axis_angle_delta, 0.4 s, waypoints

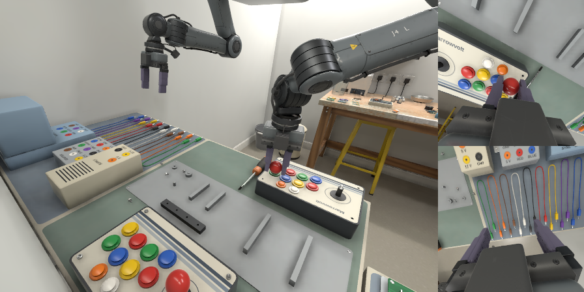R 275 -289 223, 17 0 -99, 0 -100 0, 94. L 286 235 93, 0 0 -100, 29 -96 0, 33. Base. Camera 750 375 400, -71 -51 -48, -60 80 4

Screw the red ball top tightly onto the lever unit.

right position: 0.0 0.0 0.0; rotation: -0.98 0.19 -0.09 0.1
left position: -3.5 11.4 1.0; rotation: 0.01 0.03 1.00 3.2; gripper: 2.7
base: 0.0 0.0 0.0
